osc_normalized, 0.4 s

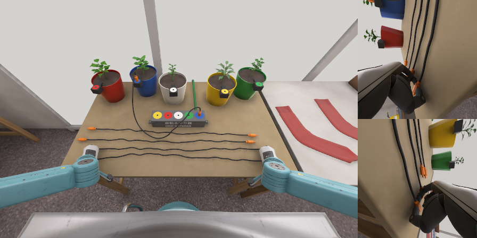R 335 -408 3, -2 -65 -76, 100 -4 1, 2, tips 18 35 105, 22 60 107, 6 44 70. L 337 408 1, -7 64 -77, -99 -11 0, 2, tips 18 -35 105, 18 -59 107, 6 -45 62. Base. Head 0 54. Camera 134 0 593, 59 0 -81, 0 -100 0

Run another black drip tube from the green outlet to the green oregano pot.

[0.000, 0.000, 0.000, 0.000, 0.000, 0.000, 1.00, 0.000, 0.000, 0.000, 0.000, 0.000, 0.000, 0.000, 0.000, -0.018, 0.000, 0.000, 0.000, 0.000, 0.000, 0.000, 1.00, 0.000, 0.000, 0.000, 0.000, 0.000, 0.000, 0.000, 0.000, 0.000, 0.000, 0.000, 0.000, 0.000, 0.000]
